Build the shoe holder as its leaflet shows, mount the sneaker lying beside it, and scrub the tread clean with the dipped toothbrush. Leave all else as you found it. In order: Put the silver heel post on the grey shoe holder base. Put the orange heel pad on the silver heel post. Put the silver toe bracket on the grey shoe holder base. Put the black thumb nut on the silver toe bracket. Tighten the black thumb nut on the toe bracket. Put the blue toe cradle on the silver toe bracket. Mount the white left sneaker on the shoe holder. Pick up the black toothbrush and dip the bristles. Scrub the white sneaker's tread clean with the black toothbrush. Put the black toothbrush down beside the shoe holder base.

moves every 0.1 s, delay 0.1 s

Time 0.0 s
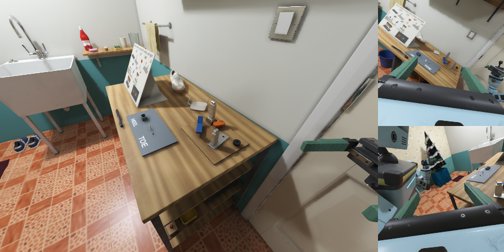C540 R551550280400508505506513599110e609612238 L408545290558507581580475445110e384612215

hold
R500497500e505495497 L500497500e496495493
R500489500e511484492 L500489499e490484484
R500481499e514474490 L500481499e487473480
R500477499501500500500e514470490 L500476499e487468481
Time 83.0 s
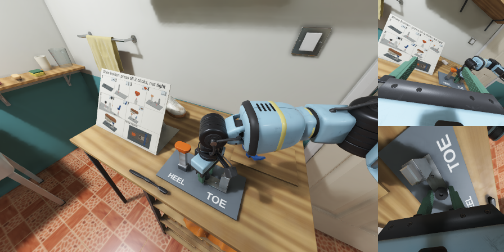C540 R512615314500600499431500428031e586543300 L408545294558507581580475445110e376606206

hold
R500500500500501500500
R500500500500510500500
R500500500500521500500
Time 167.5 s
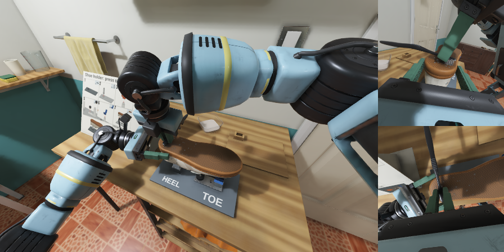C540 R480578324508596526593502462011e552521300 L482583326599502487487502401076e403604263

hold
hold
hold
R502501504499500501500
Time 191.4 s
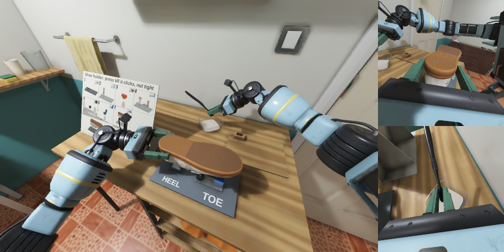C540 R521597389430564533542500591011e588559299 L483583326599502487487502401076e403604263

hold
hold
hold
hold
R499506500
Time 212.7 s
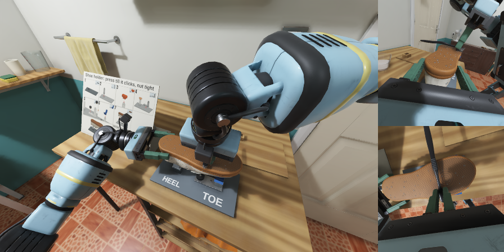C540 R509578307508597524593502462011e582517296 L483583326599502487487502401076e403604263

R511503521
R511503521
R511503521
R511503520
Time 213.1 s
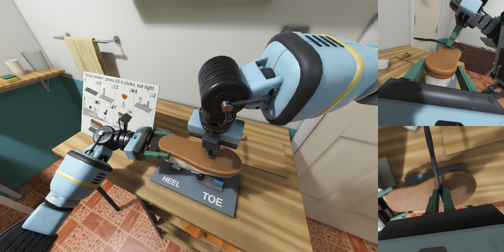C540 R514578315508597524593502462011e586519295 L483583326599502487487501401076e403604263

R510503519
R508503515
R503503504
R498503492
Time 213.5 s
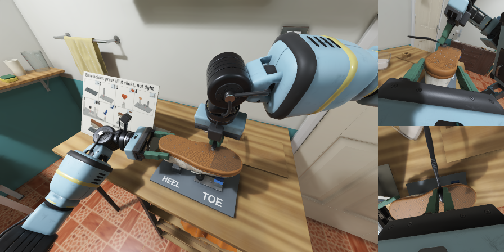C540 R517578322508597524593502462011e589521295 L483583326599502487487501401076e403604263

R494502483
R492503478e494495500
R491503478e493494500
R491503478
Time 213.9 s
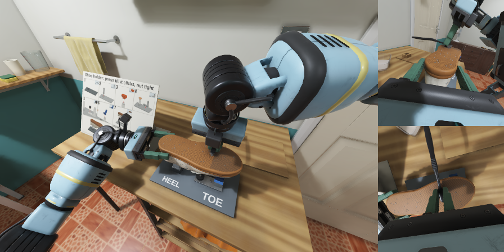C540 R515577315508596525593502462011e588519295 L482583326599501487487502401076e403603263

R492502477
R492502477
R492502480
R494502484
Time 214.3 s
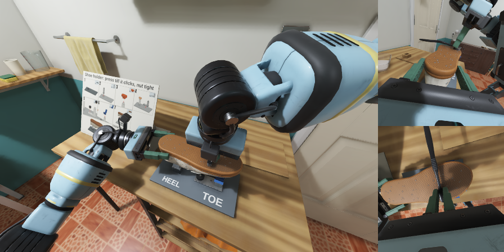C540 R512577306508596525593502462011e585517295 L482583326599502486486503401076e403603263

R499502496
R504502507
R509502516
R511503520
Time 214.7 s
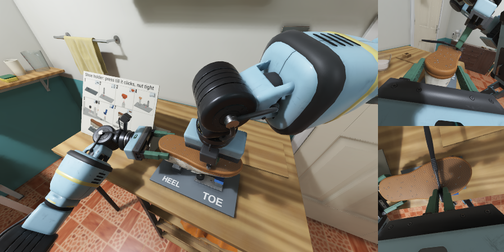C540 R512577306508597524593502462011e584517295 L483583326599502487487502401076e403604263

R511503521
R511503521
R511503521
R511503521
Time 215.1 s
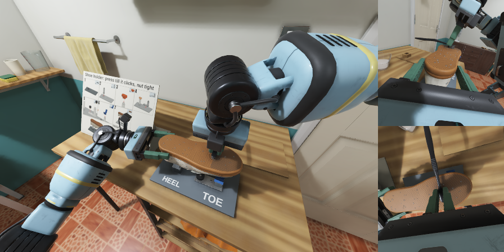C540 R516577314508597524593502462011e589519294 L483583326599502487487501401076e403604263

R510503520e507502498
R508503516
R505503510
hold
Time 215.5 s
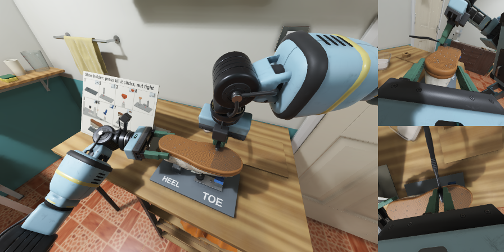C540 R520578321508597524593502462011e591520294 L483583326599502487487501401076e403604263

hold
hold
R498502495
R496501488502500499500
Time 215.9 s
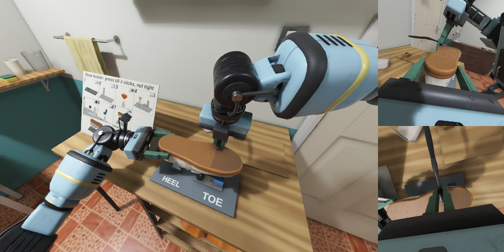C540 R520578321508597524593502462011e592520294 L483583326599502487487501401076e403604263

R493501482
R492502479
R491502477
R492502477
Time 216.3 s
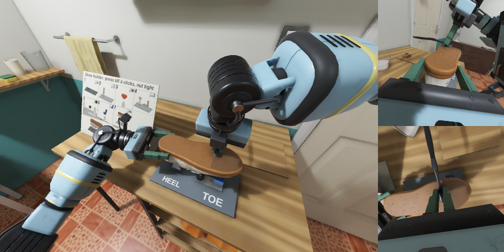C540 R517577314509596526593502462012e590519294 L483583326599502487487503401076e403604263

R492501478
R492501479
R492501481
R494501484e493494500
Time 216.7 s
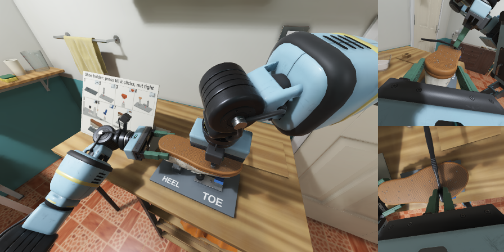C540 R514577305509596526593502462011e587517294 L482583326599502486486503401076e403603263

R496501490
hold
hold
hold
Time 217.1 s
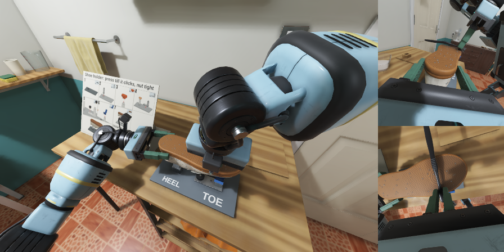C540 R513577302509596526593502462011e584515294 L482583326599502486486503401076e403603263

R501494501
R502487504
R504484515502495501500
R506488527504490502500
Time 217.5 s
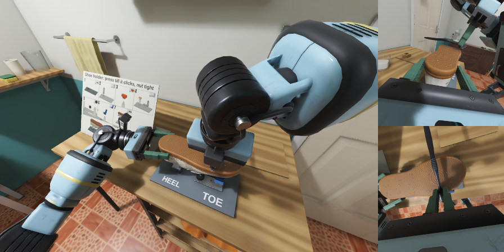C540 R513574303508596526593502463011e585514294 L483583326599502487487502401076e403603263

R507494535506487503500
R507498539508485503500
R507500539508483502500e521510495
R508501539508483502500e521510494
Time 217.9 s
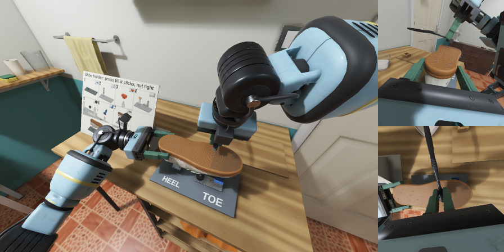C540 R516572318498594535598508484011e593518292 L482583326599502486486502401076e403603263

R508500540508484503500
R508501540508484503500
R507501539508484503500
R507501538508484503500
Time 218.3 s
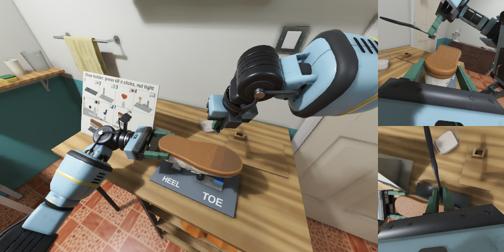C540 R519573336485589543599512510011e601524290 L482583326599502486486502401076e403603263

R506502537508483503500
R505504536508483503500e510513497
R504506535508484503500
R503507534508484503500
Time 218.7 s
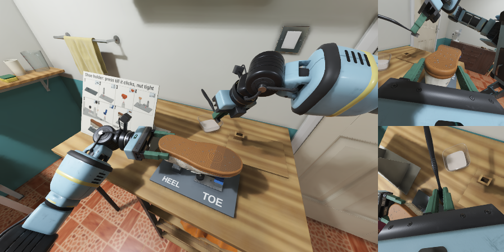C540 R522574352470583546593513536011e606530289 L482583326599502486486502401076e403604263

R502510532508483503500
R501512531508483503500
R500515530507484502500
R499516529508484502500
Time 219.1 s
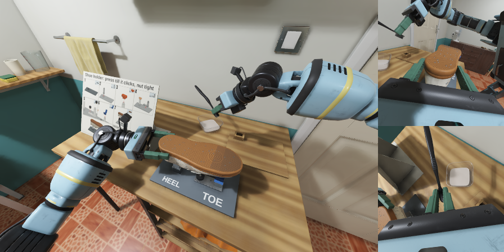C540 R522579365455577545580512559011e606538290 L482583326599502487486502401076e403604263

R498517528508484503500
R498518527508484503500
R498519526508483502500
R498519526508484502500
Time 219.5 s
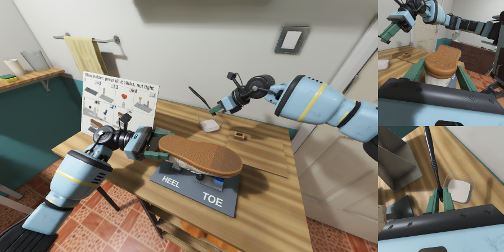C540 R521587377441570540563508578011e602548293 L483583326599502487486502401076e403604263

R499521526507485502500
R501523524506487502500
R503522517505491501500
R504517510503495500500
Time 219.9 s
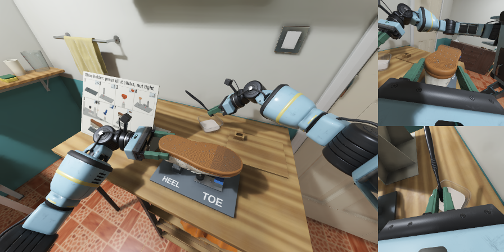C540 R521596388431564532544503590011e590558298 L483583326599502486486502401076e403604263

R503509505
hold
hold
hold
R499505500501500500500
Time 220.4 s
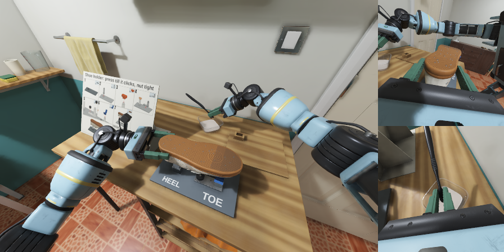C540 R522600390430564532542501591011e585561299 L483583326599502487487502401076e403604263

R499512501
R499516501
R500517501
R500517500501500500500
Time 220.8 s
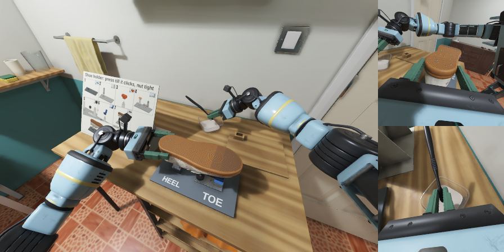C540 R522604390430564532542500591011e584563299 L483583326599502487487502401076e403604263

R500518500
R500516500
R500513500
R500508500
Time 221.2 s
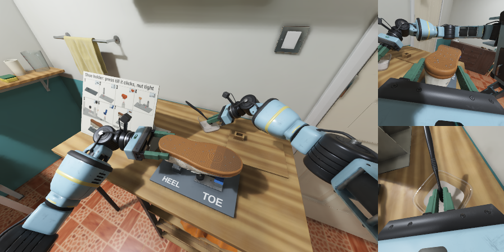C540 R522611390430563532542500591011e583567299 L483583326599502487487502401076e403604263

hold
hold
hold
hold
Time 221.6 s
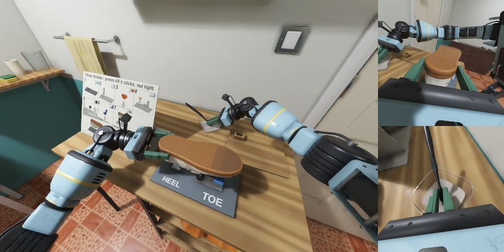C540 R521613390430563532542500591011e582568299 L483583326599502487487502401076e403604263

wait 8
R500499500
R500492500
R500483500
R500473499
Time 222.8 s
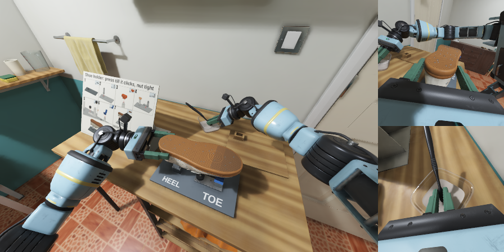C540 R522612390430563532542500591011e583567299 L483583326599502487487502401076e403604263

R500467498499500500500
R500464495498502500500
R501466491497506499500e522477496
R502470484495511499500
